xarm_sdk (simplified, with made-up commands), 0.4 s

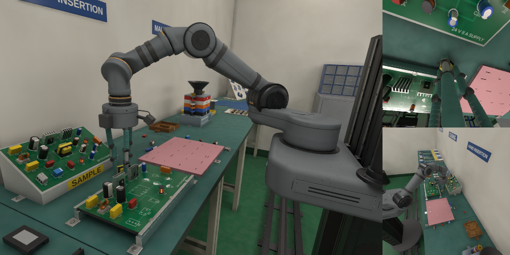R 578 173 31, 0 0 -100, 87 -50 0, 31. Base. Camera 152 669 353, 36 -89 -28, -92 -39 5
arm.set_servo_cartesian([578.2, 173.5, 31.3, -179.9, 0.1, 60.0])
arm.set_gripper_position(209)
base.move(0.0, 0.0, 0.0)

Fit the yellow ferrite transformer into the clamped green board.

arm.set_servo_cartesian([574.1, 176.3, 81.7, -179.6, 0.4, 61.1])
arm.set_gripper_position(187)
base.move(0.0, -0.1, 0.0)
